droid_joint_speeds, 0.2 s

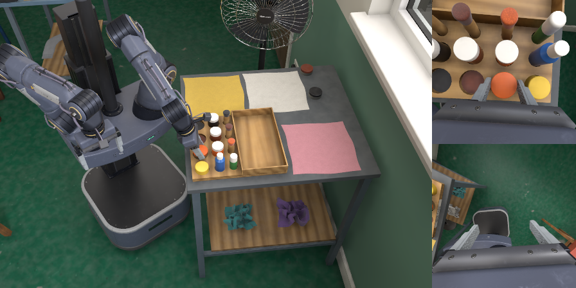R joints -11 7 7 91 -20 88 20, 396 -205 216, 0 0 -100, 0 -100 0, 110. L joints -73 48 -65 109 5 45 69, 437 135 40, 19 30 -94, 85 -53 1, 55. Torso joints 381. Base. Camera 1276 -413 1238, -52 39 -76, 60 80 -1

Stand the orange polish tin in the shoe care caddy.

[0.00, 0.00, 0.00, 0.00, 0.00, 0.00, 0.00, 0.00, 0.02, 0.02, 0.02, 0.01, 0.01, -0.03, 0.00, 0.54, 0.000, 0.000, 0.000, 0.00]
